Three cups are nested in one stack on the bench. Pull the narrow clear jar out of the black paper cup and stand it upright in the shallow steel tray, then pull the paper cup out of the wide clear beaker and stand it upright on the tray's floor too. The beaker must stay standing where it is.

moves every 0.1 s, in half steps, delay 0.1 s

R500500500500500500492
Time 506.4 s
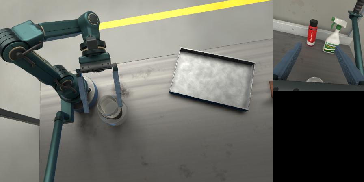C572 R468632275514529405402490482080

R502512506508496504500
R504528515519492508489
R504546522532488513500
R505556526539486516492
R506560528543484518500
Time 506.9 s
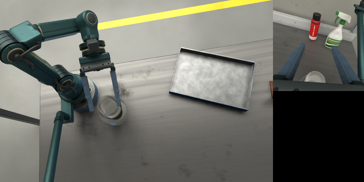C572 R468637277517539410404487477056

R505560531543484518492
R507560532543484518500
R505558534543484518492
R505558534543484518500
R503558535543484518493
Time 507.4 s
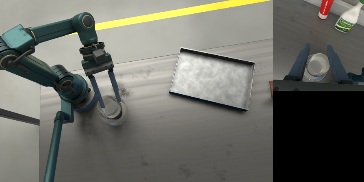C572 R469649283519566427409484462040

R503556535542484516500
R502554533540484517500
R502540526531488512500
R502524516520492507500
hold
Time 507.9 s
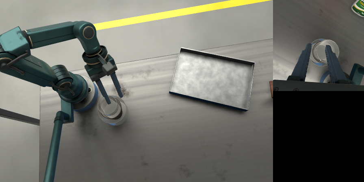C572 R470659289517585449415486449033

hold
hold
hold
R499522498512502509500
R500542497524504515500
R502560499536506521500
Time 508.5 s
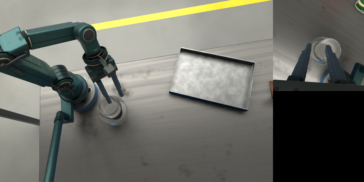C572 R470661290516587453416487448033

R503566498540506523500
R502568499536506521500
R502568499530504517500
R500562500518502511500
R500550500
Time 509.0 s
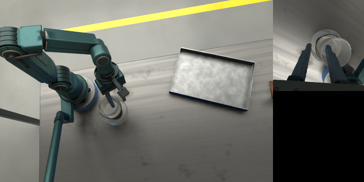C572 R470673290501597474415487448033

R500530500
R500512500500500500467
R500498500
R500494500
R500492500
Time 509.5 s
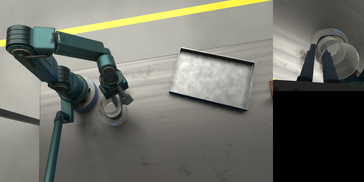C572 R470680290498598478416487448011

hold
R500498500
R500502500500500500513
hold
hold
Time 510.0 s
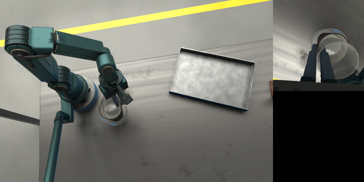C572 R470679290498598478416487448007

R500502500
hold
hold
hold
hold
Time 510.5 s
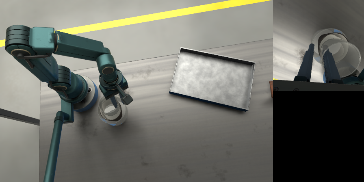C572 R470679290498598478416487448020

R500498500499500498500
R501486502489498496500
R504474502476496491500
R504462502466494488500
R505456504461494484500
R505456504461494484500
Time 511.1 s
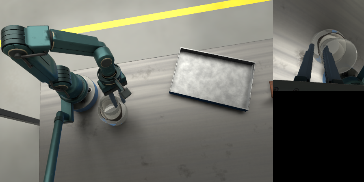C572 R471676290502595469416485448020

R507458502464494485500
R506470501474496489500
hold
hold
hold
